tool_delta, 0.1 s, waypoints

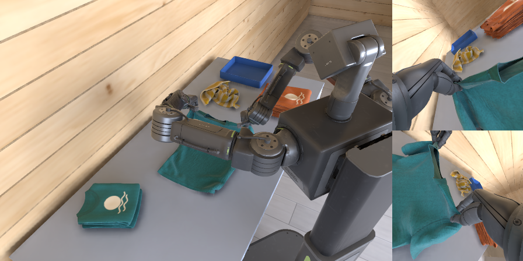R 174 839 910, 5 99 11, -25 -10 96, 0, tips 13 32 106, 18 42 106, 5 41 106, -10 38 102, -23 40 92. L -46 840 1040, 13 98 18, -34 21 -92, 0, tips 8 -36 104, 18 -39 104, 3 -43 108, -11 -38 102, -24 -40 92. Base. Camera 981, -3 68 73, 100 5 0

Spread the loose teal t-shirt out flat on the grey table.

R475523540506494502500t505536480i497479489m499489494l500500500 L504470542497497501501t509469482i496516492m501514493l500500500 B500500500
